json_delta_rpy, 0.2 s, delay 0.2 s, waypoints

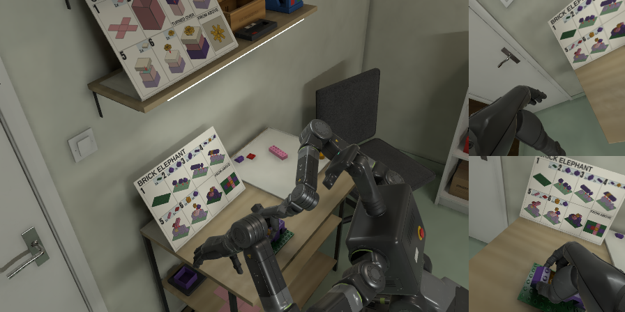R 480 131 851, 10 36 -93, 96 -27 0, 15, tips 16 26 124, 16 66 125, 7 45 63, -10 42 56, -22 41 51. L 500 412 1015, 0 0 -100, -100 0 0, 96, tips 15 12 123, 21 -106 124, 4 -106 125, -13 -107 122, -28 -104 102. Base. Camera 78 1090 2001, 36 -71 -61, -91 -41 -7

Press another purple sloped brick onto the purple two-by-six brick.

{"right": {"position": {"x": 2.6, "y": -1.1, "z": -4.0}, "grip": 0.00, "thumb": {"thumb_x": 1.0, "thumb_y": 23.8, "thumb_z": -7.9}, "index": {"index_x": 2.9, "index_y": -23.5, "index_z": -8.7}, "middle": {"middle_x": 0.0, "middle_y": -0.7, "middle_z": -0.4}, "ring": {"ring_x": 0.2, "ring_y": -0.1, "ring_z": 0.1}, "little": {"little_x": 0.7, "little_y": -0.9, "little_z": 0.6}}, "left": {"position": {"x": 0.4, "y": -0.1, "z": 0.5}, "rotation": {"roll": 0.1, "pitch": 0.0, "yaw": 0.0}}, "base": {"forward": 0.2, "left": 0.2, "turn_left": 0.0}}
